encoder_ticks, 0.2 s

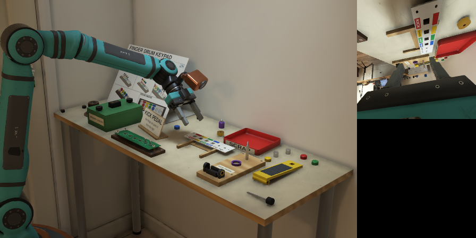R joints 19 6 106 -51 66 99, 644 -363 105, -8 -72 -69, 99 -11 -1, 66. Base. Camera -677 -1452 737, 71 62 -35, 66 -75 -1
2259,2117,3256,1468,2804,3171,66,0,0,2048

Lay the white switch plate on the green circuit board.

2277,2162,3225,1421,2781,3189,66,0,0,2048
